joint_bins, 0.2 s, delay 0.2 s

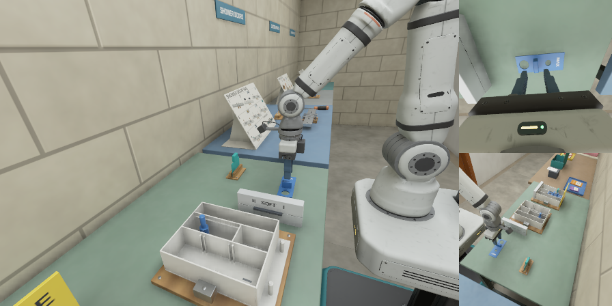R joints -10 2 137 0 42 7, 378 57 66, 0 0 -100, 6 -100 0, 34. Torso joints 424. Camera 276 670 424, 41 -81 -42, -90 -42 -8

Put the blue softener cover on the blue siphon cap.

128 128 128 128 128 128 78 128
